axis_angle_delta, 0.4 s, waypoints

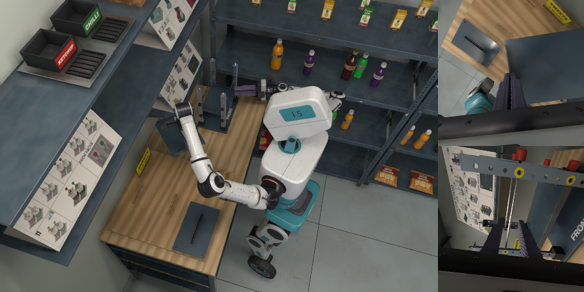R 524 -327 216, 86 50 -8, -8 -2 -100, 32. L 440 241 429, -1 0 -100, 87 -50 -1, 3. Base. Camera -130 882 1727, 30 -46 -83, -85 -53 -1

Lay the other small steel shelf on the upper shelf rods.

right position: 0.0 0.0 0.0
left position: 0.0 0.0 0.1; rotation: -0.38 -0.87 0.31 0.6; gripper: 0.0
base: 0.0 0.0 -1.2
